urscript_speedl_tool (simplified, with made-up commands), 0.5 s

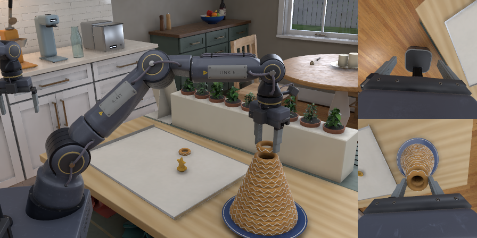R 235 472 953, 0 100 0, 56 0 -83, 58. L -610 453 1277, 0 100 0, 100 0 8, 110. Base. Camera 728, -2 37 93, 100 4 0

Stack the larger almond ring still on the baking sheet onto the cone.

right: speedl(in_tool([0.000, 0.001, 0.036, 0.00, 0.00, 0.00]), a=5)
right: rq_move(142)
left: speedl(in_tool([0.000, 0.000, 0.000, 0.00, 0.00, 0.00]), a=5)
left: rq_move(0)
set_base([0.000, 0.000, 0.000])
